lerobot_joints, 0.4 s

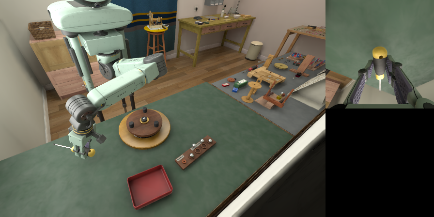R joints -25 109 89 103 58 75 -117, 619 -288 70, -17 -24 -96, 67 -74 6, 32. Torso joints 598. Base. Camera 1083 -218 619, -61 43 -67, 56 83 2
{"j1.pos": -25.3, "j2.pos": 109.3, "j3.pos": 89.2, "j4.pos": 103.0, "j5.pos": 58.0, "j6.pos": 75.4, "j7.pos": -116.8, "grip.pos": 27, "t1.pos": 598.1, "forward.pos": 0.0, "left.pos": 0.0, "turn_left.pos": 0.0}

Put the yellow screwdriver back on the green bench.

{"j1.pos": -21.2, "j2.pos": 108.0, "j3.pos": 94.0, "j4.pos": 102.5, "j5.pos": 60.7, "j6.pos": 73.8, "j7.pos": -122.8, "grip.pos": 0, "t1.pos": 598.1, "forward.pos": 0.1, "left.pos": 0.0, "turn_left.pos": 0.0}
